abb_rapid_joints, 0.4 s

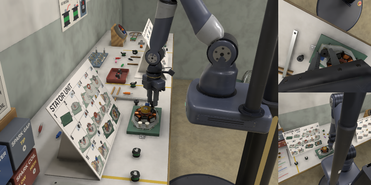R joints 4 45 125 2 11 -54, 329 -17 863, 0 1 -100, -75 66 0, 31. Torso joints 587. Base. Camera 148 1086 1483, 19 -87 -46, -97 -22 2
MoveAbsJ [4.0,44.7,124.5,1.8,10.6,-54.2], vmax, fine, tool0;
g_MoveTo 30.9;
Set_torso [587.0];
Set_base [0.0,0.0,0.0];

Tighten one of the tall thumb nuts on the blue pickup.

MoveAbsJ [4.0,44.7,124.6,1.1,10.5,-108.9], vmax, fine, tool0;
Set_base [-0.1,0.0,0.0];
